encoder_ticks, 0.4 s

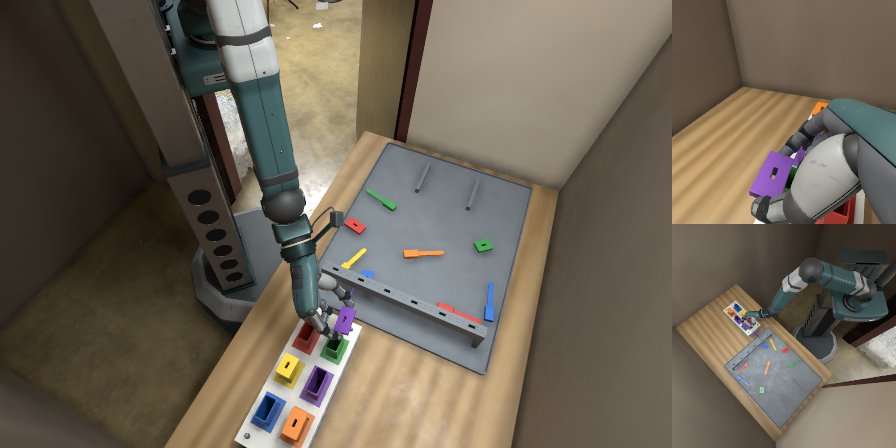R joints 88 59 102 -36 58, 114 -646 142, 52 -45 -72, -66 -75 0, 30, tips 15 15 124, 15 76 126, 6 43 71. Torso joints 780. Base. Camera 6 -902 828, 21 55 -81, 94 -35 0
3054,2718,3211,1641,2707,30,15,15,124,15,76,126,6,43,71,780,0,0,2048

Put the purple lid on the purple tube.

3127,2805,3007,1776,2677,15,15,18,124,15,73,126,6,43,70,780,0,0,2048
